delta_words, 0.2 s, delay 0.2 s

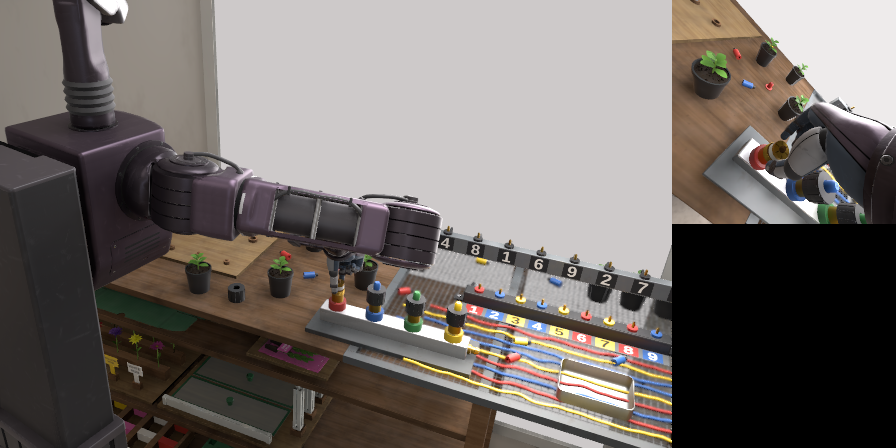R 36 667 1053, 0 100 0, 30 0 95, 22, tips 13 16 105, 12 64 106, 6 36 62, -8 34 55, -18 33 50. Base. Camera 773, 2 45 89, 100 -5 0

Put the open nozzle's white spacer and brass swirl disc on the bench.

R right 0 tipaway 0 close 8t500505500i500493500m500500499r500500500l500500500 B500500500
